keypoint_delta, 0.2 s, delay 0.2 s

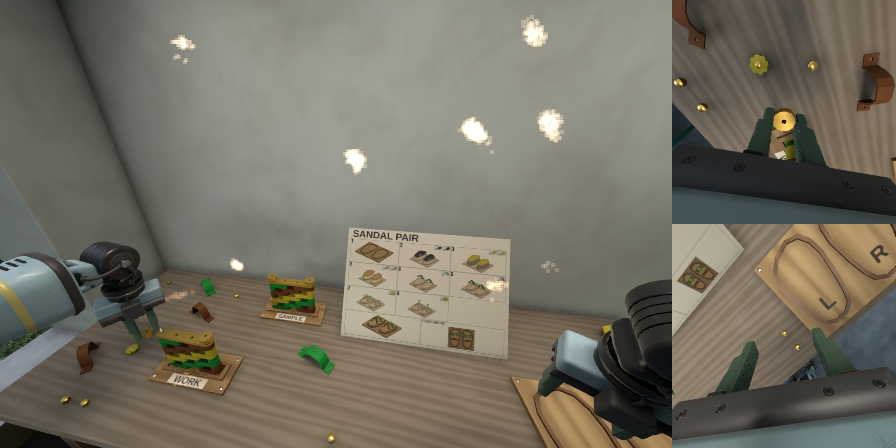R 348 370 177, 17 96 20, 76 1 -65, 66. L -466 474 385, 0 100 -1, 74 1 67, 24. Base. Camera 550, 0 43 90, 100 0 0

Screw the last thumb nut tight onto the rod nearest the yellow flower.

R500500500 L536418484472499490526499511 B500500500
